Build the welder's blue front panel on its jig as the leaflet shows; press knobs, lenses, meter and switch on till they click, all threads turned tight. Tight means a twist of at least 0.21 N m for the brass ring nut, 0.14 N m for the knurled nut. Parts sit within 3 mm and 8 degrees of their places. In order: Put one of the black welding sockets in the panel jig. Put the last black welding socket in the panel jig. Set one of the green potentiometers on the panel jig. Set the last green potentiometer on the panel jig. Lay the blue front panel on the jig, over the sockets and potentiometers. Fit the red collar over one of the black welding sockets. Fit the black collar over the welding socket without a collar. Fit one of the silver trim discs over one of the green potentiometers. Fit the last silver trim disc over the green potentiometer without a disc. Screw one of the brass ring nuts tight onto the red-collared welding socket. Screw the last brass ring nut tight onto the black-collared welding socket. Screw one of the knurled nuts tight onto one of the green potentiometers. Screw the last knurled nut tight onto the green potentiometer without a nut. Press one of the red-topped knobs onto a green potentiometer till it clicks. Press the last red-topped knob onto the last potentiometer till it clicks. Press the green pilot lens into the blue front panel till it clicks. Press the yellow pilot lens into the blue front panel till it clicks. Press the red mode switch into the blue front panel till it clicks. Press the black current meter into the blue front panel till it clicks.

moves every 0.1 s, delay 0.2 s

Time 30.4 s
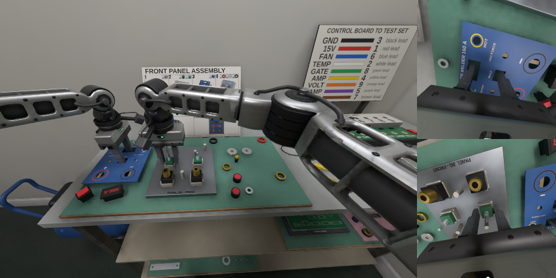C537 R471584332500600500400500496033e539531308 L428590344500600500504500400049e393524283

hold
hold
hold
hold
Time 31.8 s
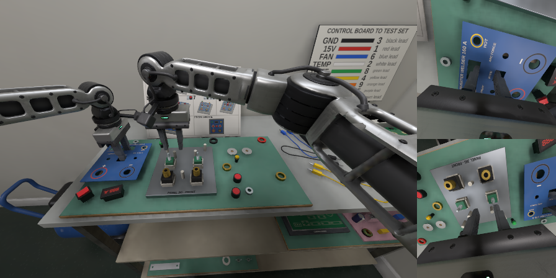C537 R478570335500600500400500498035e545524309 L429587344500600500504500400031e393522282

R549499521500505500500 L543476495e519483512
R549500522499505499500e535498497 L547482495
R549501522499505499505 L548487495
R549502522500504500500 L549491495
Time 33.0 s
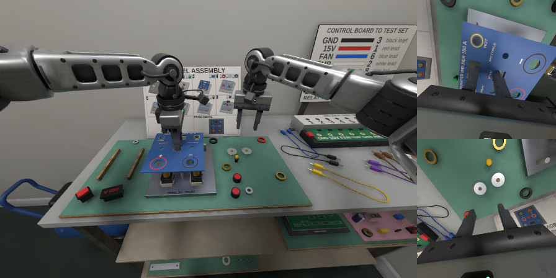C537 R537571361500600499401500516050e583526306 L479572339500600500504500400031e421512298

R530511513500503499500
R519510509
R510508505
R503505502
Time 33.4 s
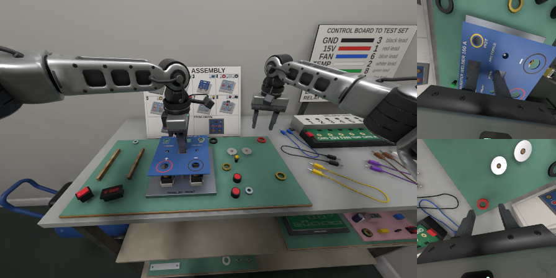C537 R557576370500600500403500523053e586528304 L482574339500600500504500400031e422513299

R501502500500501500500
hold
hold
hold
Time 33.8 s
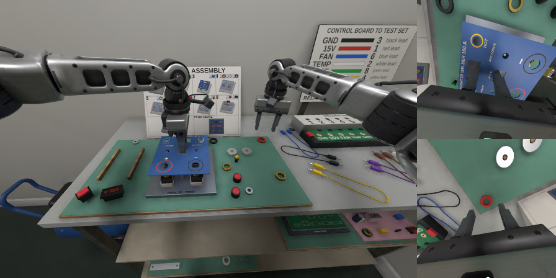C537 R559578371500600500403500524053e587529304 L482574339500600500504500400031e422513299

L500500500
L500501500
L500503500
L500505499
L500505499
L500505500
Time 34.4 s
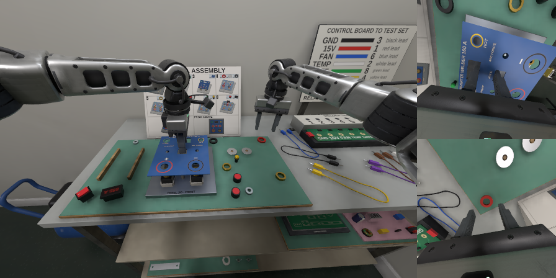C537 R559578371500600500403500524053e587529304 L482575339500600500504500400031e422514299

L500505500
L500505500
L500505500
L500505500
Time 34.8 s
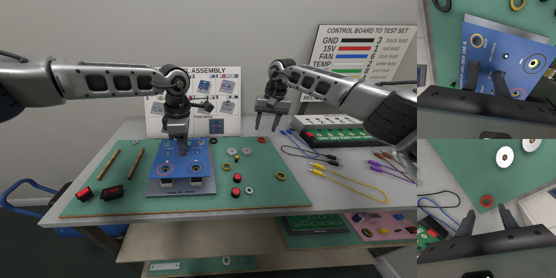C537 R559578371500600500403500524053e587529304 L482577339500600500505500400031e422515299

L500505500
L500505499
L500505499
L500505500
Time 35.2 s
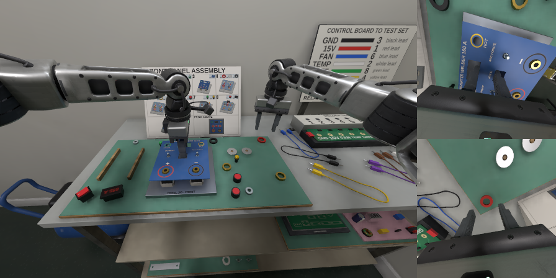C537 R559578371500600500403500524053e587529304 L482580339500600500505500400031e422516300

L500505500e501499500
L500504500
L500502500
hold
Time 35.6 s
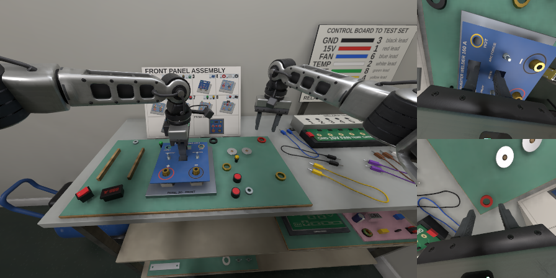C537 R559578371500600500403500524053e587529304 L482582339500600500505500400031e422517300

hold
R500510500 L500501500500500500510
R500520500
R500526500
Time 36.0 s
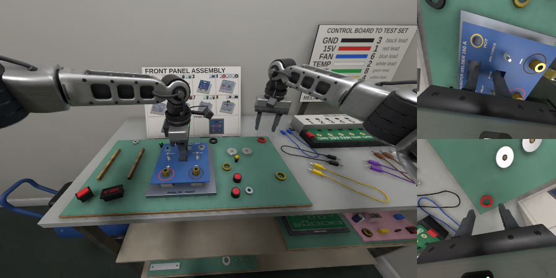C537 R559578371500600500403500524053e587529304 L482583339500600500504500400031e422516300

R500525500
R500521499
R500514500
R500507500
